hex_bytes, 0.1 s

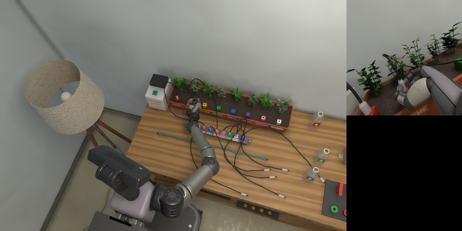R -122 1532 869, -51 28 81, 84 -3 54, 1, tips 20 29 90, 15 49 92, 6 37 53, -8 36 47. Base. Camera 2460, -13 89 45, 99 15 0

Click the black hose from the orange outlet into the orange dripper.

8258007F4800800800F358037E67FF7FE810802800800800800800800800800800
